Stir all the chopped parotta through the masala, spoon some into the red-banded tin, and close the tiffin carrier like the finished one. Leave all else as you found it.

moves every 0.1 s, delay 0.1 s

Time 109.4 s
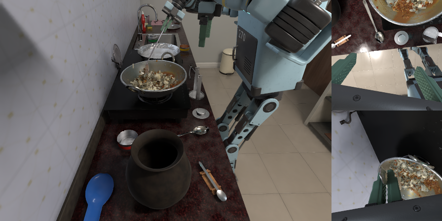C539 R494568505446580472584555495005e544549590 L535555421501600500532500595108e574527361

hold
R500500500
hold
hold
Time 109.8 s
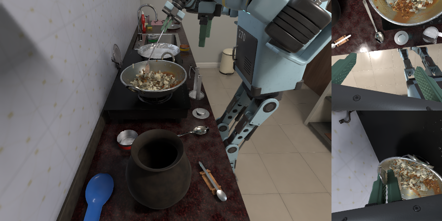C539 R494568505447579471584555495005e545550590 L535555421500600500532500595108e574527361

hold
hold
hold
hold
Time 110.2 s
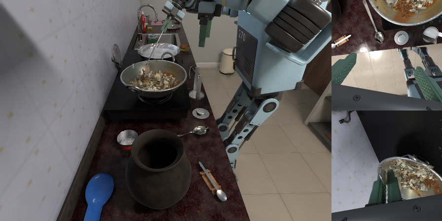C539 R494568504447579471584555495005e545550590 L535555421500600500532500595108e574527361

R493497496500501498500
R484493492501502496500
R474488486501502494500
R467485482502503492500
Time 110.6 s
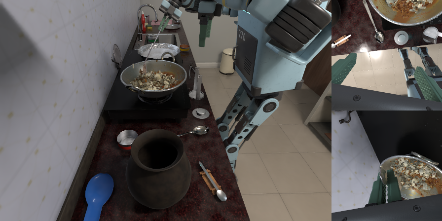C539 R489566502450582473586551495005e543548586 L535555421500600500532500595108e574527361

R465484481502504491500
R466485482502504491500
R471490485501503493500
R476497488501502495500
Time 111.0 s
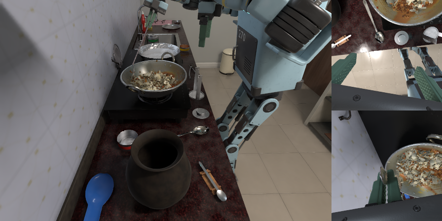C539 R474560494461590478592538492005e537540567 L535555421500600500532500595108e574527361

R486508493501502497500
R500517498
R512522502
R520520505
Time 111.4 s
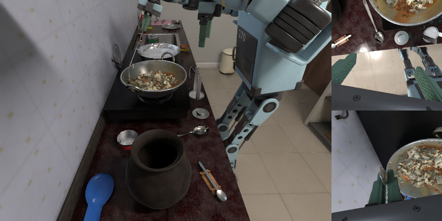C539 R471565491464591480593534490005e536539558 L535555421501600500532500595108e574527361

R527517506500500499500
R533514506
R537511507
R540508508
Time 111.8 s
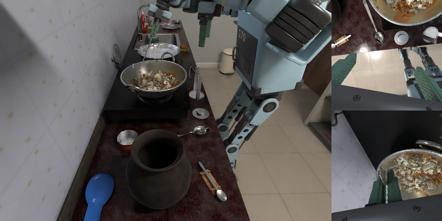C539 R483572494464591480593535489005e537545568 L535555421500600500532500595108e574527361

R539504508
R537502507
R534500506
R531498505
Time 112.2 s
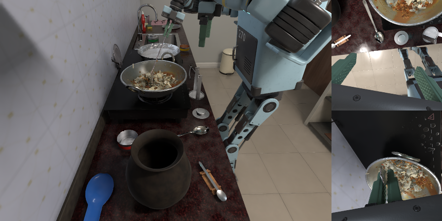C539 R500573497463591479593535488005e540548578 L535555421501600500532500595108e574527361

R526490505501498497500
R519480504502498497500
R515475501
R517475498500499501500
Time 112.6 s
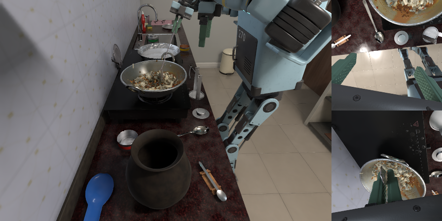C539 R510567499465592481594534490005e541545581 L535555421501600500532500595108e574527361

R524482494499499504500
R534490489498500508500
R542495485497500510500
R545497483497500510500e499479489
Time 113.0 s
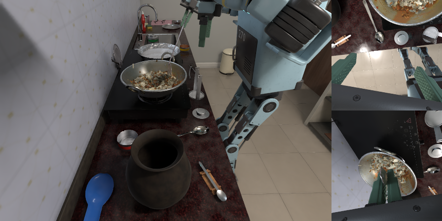C539 R522560496457588479590542490005e541540579 L535555421501600500532500595108e574527361

R542500483498500509500e500473486
R535503487499499508500e499481482
R523509491499499505500
R506520498
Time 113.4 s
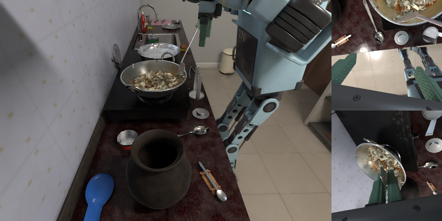C539 R539561489445580476584554489005e540531573 L535555421500600500532500595108e574527361

R493524502
R487526505500500500500
R484525506
R482524506
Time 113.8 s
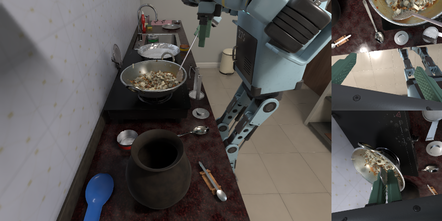C539 R536572490445580476583554488005e539537574 L535555421501600500532500595108e574527361

R477520508
R469516512
R463510514
R461506515500501501500
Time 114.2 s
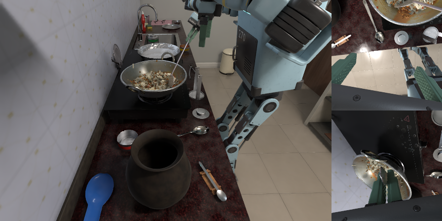C539 R525580494446580475584553489005e541545582 L535555421500600500532500595108e574527361

R463503514
R465501512
R470497510
R473493510
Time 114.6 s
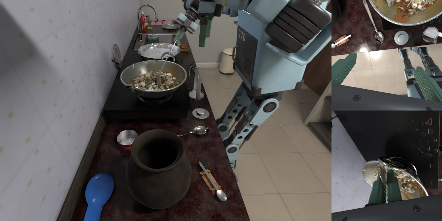C539 R509581500446580474584554489005e544548589 L535555421500600500532500595108e574527361

R479485508501502501500
R485477506
R490475503
R493478502
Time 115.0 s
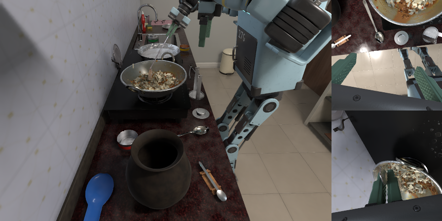C539 R501573503445580476583554488005e545546590 L535555421500600500532500595108e574527361

R495486502
hold
hold
hold
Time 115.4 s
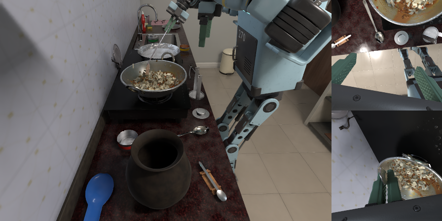C539 R499569503445580476583554488005e545543590 L535555421501600500532500595108e574527361

hold
hold
hold
hold
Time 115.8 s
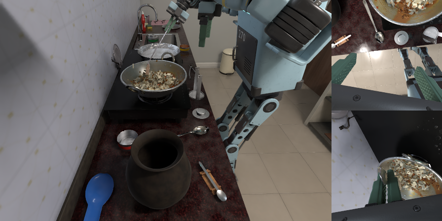C539 R499569503445580476583554488005e545543590 L535555421500600500532500595108e574527361

hold
hold
hold
R496496494502498501500
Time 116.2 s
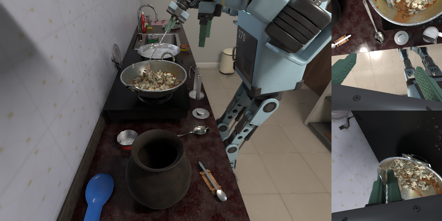C539 R499569503445580476583554488005e545543590 L535555421500600500532500595108e574527361

R492492487505496503500
R486487477508493504500
R481483469510489505500
R478479464512487506500
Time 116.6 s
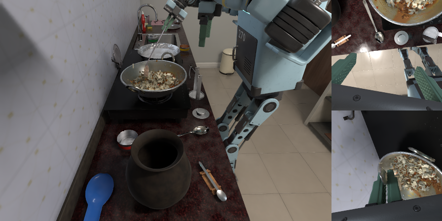C539 R494564496443580478581558501005e542540583 L535555421500600500532500595108e574527361

R477477462513487507500
R476476461514487508500
R476476460514486508500
R477478463512487507500
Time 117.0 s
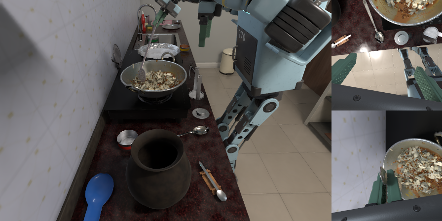C539 R484554479440578483572562530005e538531563 L535555421500600500532500595108e574527361

R480483468510489506500
R486497479507492504500
R494511490504496502500
R502520502
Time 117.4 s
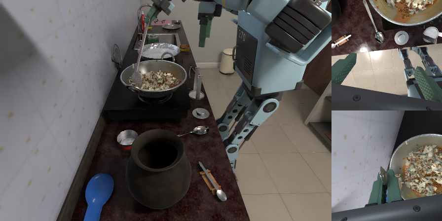C539 R477550467437576485562561548005e539526546 L535555421500600500532500595108e574527361

R510522511
R516519517
R520517521
R524513525
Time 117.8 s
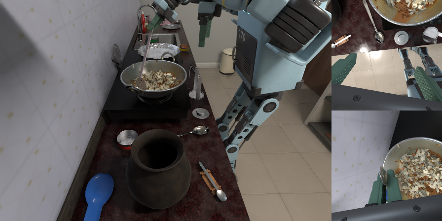C539 R482559472436575485562562549005e538530552 L535555421501600500532500595108e574527361

R527510528
R529507529501499499500
R528505529
R526503527
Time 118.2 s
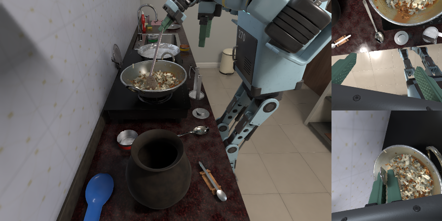C539 R493563484435574484561564548005e539531567 L535555421500600500532500595108e574527361

R523500523
R520494520
R516487517
R512479513503500498500
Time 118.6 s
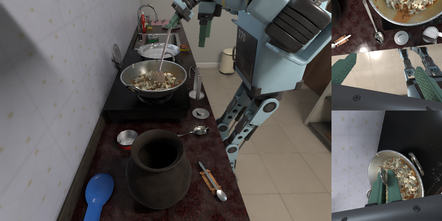C539 R503561494435575484561563548005e542531579 L535555421501600500532500595108e574527361

R510474512
R510477518501498500500
R511483526500496501500
R512488536499494501500
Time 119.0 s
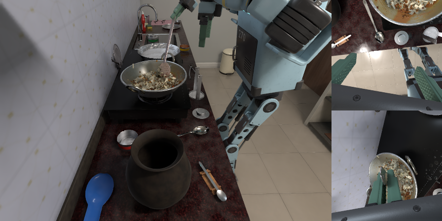C539 R508552501437576484560561551005e545526584 L535555421500600500532500595108e574527361

R513493540498493502500
R510503532498495501500
R506512519499497501500
R499519503
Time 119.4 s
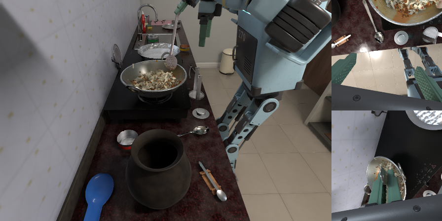C539 R513551516437574477555564554005e554530601 L535555422500600500532500595108e574527361

R493524492501499499500e495508497
R488523485
R485519480
R481515475
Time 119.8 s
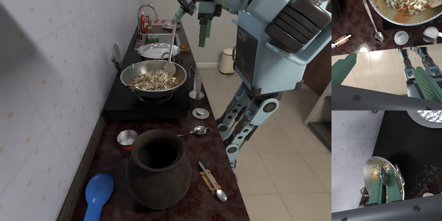C539 R509560512437574476554564555005e553534601 L535555421500600500532500595108e574527361

R478511470
R475508467
R474505466
R476502469
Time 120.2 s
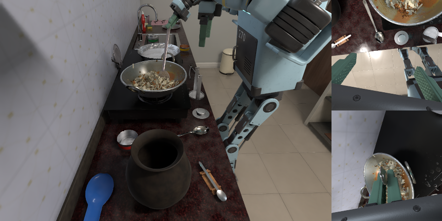C539 R499564499439575476555562556005e545536589 L535555421500600500532500595108e574527361

R479500473
R481496476
R483491479
R487481483
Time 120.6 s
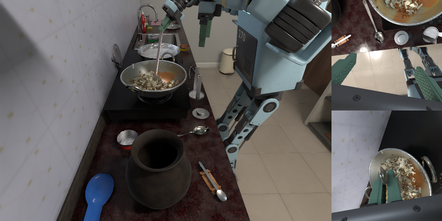C539 R491564488439575477555562556005e540536576 L535555421501600500532500595108e574527361

R491474488497501502500
R494475492
R496481495498500502500
R498490497
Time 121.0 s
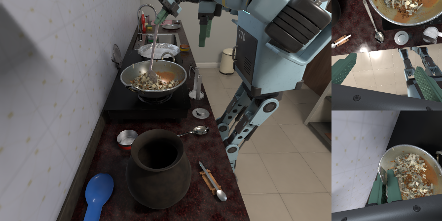C539 R487554483437574476554564555005e539531569 L535555421500600500532500595108e574527361

R499497499
hold
hold
hold
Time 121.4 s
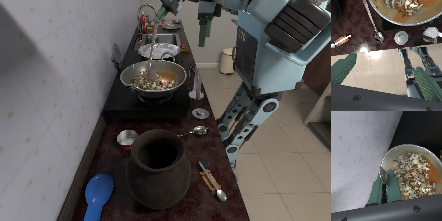C539 R486552482437573475553565555005e539530568 L535555421501600500532500595108e574527361

hold
hold
hold
hold
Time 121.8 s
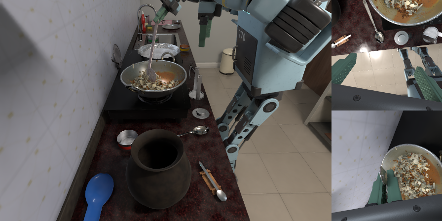C539 R486552482437573475553565555005e539530568 L535555421500600500532500595108e574527361

hold
hold
R500500500500500499500
R500499497500499500500
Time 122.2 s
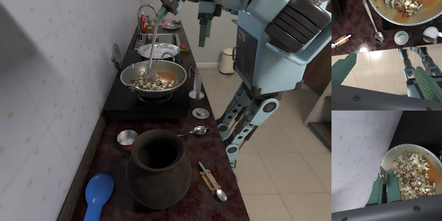C539 R486552482437573475554564555005e539530568 L535555421500600500532500595108e574527361

R499497492501496502500
R497495486502492504500
R495493479503488506500
R494491471504484508500
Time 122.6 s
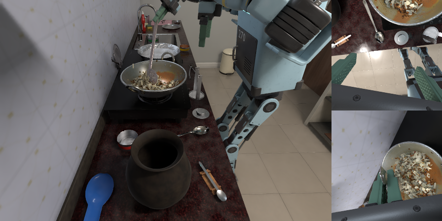C539 R485551478436572472546565561005e539530566 L535555421500600500532500595108e574527361

R493489465504480509500
R493488464504480510500
R494490468504482509500
R496498476503486507500
